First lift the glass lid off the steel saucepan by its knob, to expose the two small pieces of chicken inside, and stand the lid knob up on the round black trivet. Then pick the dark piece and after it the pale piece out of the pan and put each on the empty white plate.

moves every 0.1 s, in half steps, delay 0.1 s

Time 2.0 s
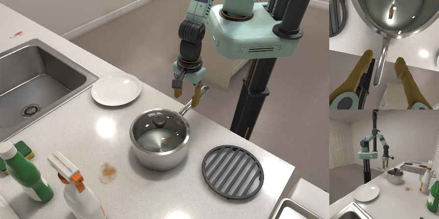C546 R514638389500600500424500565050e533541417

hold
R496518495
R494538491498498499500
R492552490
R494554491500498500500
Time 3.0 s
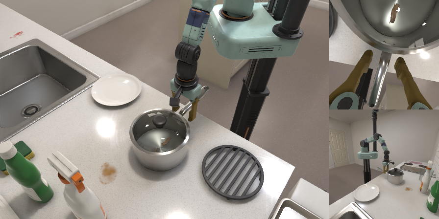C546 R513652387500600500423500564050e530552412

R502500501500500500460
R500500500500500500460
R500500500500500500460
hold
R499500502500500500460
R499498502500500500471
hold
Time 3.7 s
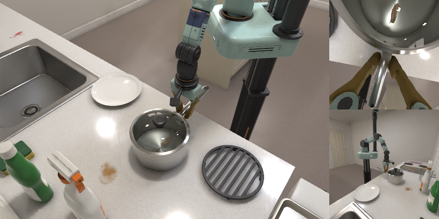C546 R513652387500600500423500564014e530552412

hold
hold
hold
hold
hold
hold
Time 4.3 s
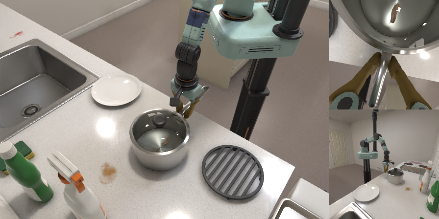C546 R513652387500600500423500564013e530552412

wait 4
R499496502
hold
hold
hold
R500498514500498500500
R502498530500494500500
R506496551500488500500
R509496567500484500500
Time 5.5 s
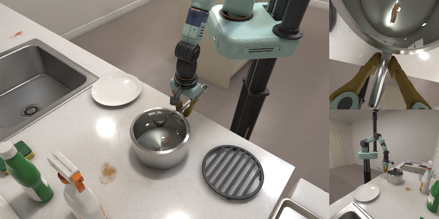C546 R513652389501600500421500562013e529551413

R510496577499482502500
R512496579500482500500
R510496570502484501500
R509496560502486501500
R506498546502490501500
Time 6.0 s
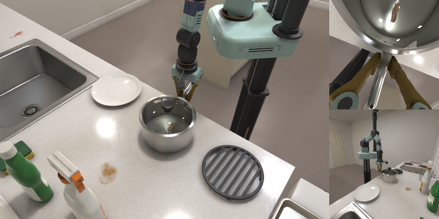C546 R515652407501600499413501549013e526545420

R505498534500492500527
R504496519
hold
hold
hold
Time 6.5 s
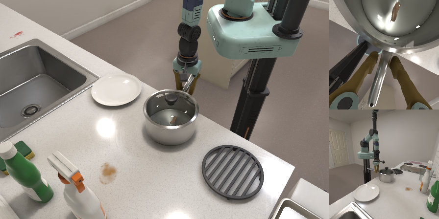C546 R516652415500600499410501544039e524543423

hold
hold
hold
hold
hold
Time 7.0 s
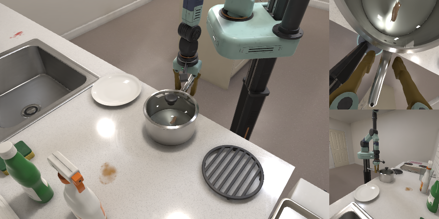C546 R516652415500600500410501544040e524543423

hold
R500502500
hold
R500502500
hold
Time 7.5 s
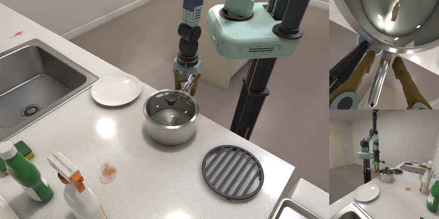C546 R516652415500600500410501544040e524543423

hold
hold
R498472496
R495442492
R492414486499502502500
R487404475498504503500
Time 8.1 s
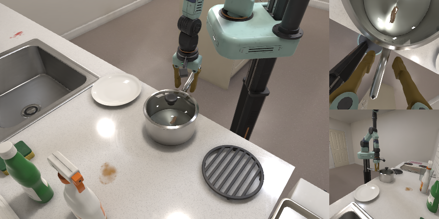C546 R515644413500600499410500544040e526539425

R477412450492512505500
R464434425487520509528
R457460411484524511500
R455478410481524512500
R463488424482520510500
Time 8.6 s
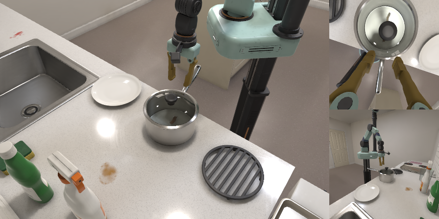C546 R508627397492599491417499556040e535530428

R475492446486514508500
R487496473491508504500
R495498490
hold
hold
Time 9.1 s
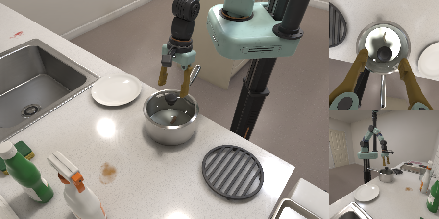C546 R503626387487598483423501564068e534532425

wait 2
R499516502
R496532502502502501500
R493544500
R491548499
R494540498
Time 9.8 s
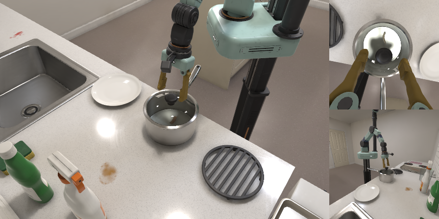C546 R502633387487598484423500564068e531537422

R497528498
R498514499
hold
hold
R500498500500502500460
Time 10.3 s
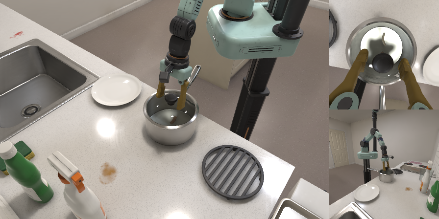C546 R501638387487598484423500564068e529540421

R500500500500502500460
R500500500500500500460
R500500500500500500460
R499500502500500500460
R499500502500500500490
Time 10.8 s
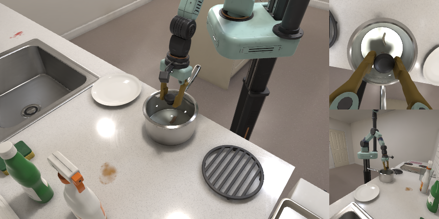C546 R501638387487598484424500565035e530540421

R499500502500500500490
R499500502500500500490
hold
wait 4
R501474498500498500500
R508452491500496500500
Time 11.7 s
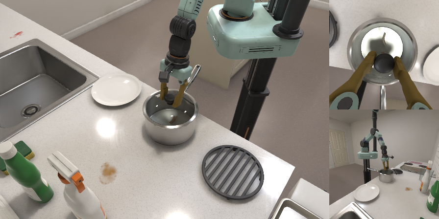C546 R501638387487598485424500565035e529540421

R537452464500486500500
R566466437500476500500
R581482421500470500500
R582494415498468499500
R582500415499468497500
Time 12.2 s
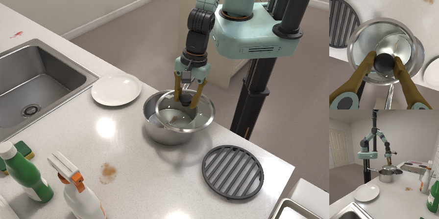C546 R514629374489598483414499551035e538536418

R582500415499468497500
R584498416498468499500
R584500416496468500500
R583510418497468498500
R575526422497470498500
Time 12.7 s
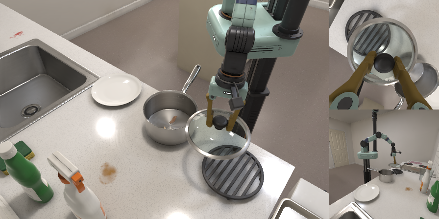C546 R538630350495598481402499522035e549548406

R553560443497480501500
R529588469497488501500
R512594489
R504582498
R500560500498500499500
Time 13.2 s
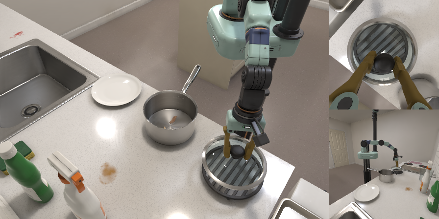C546 R546648342497598480401499511035e553566400

R499540502498500499527
R499518502
hold
hold
hold
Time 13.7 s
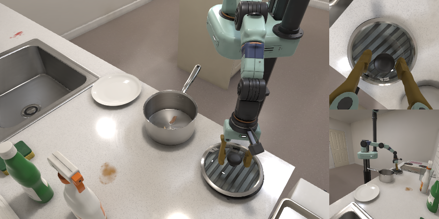C546 R546655342497598479401500511062e552575400

R500502500
hold
hold
hold
R501474503
R498446506
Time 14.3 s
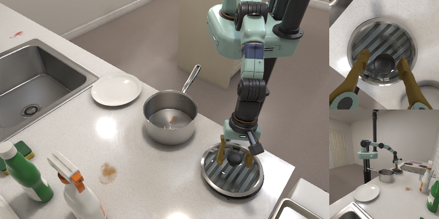C546 R546655342497598479401500511062e552575400

R493420515501502498500
R485412528503504499462
R463432550506508499500
R442462572509514496500
R429486585512516496500
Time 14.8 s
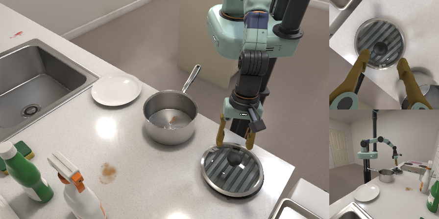C546 R542638348498598480401500514062e550554403

R425498588512516496500
R426506586511518498500
R428510587513518499500
R428512587513518499500
R429516585513516499500
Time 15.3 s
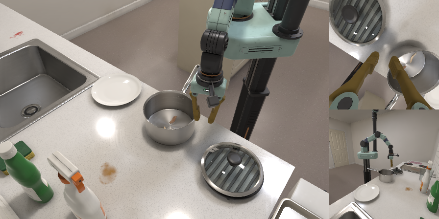C546 R524637369499599489404502529024e540544411

R431518582513516499500
R435518577513516499500
R447514561510512499500
R462510545506508502500
R479506525505506503500
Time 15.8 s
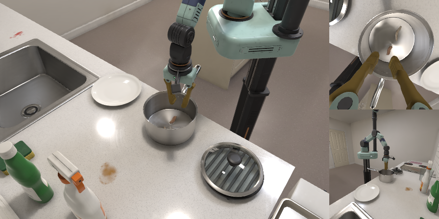C546 R507640388501600498409502541024e529545417

R494502510503502502500
hold
hold
hold
R498524499500504500500
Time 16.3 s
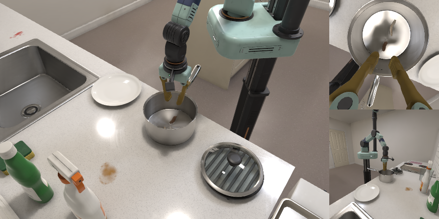C546 R505641392500600500410500543024e527545418

R497550498500506500500
R495576497500506500500
R495588497500506500500
R497586498
R500572500
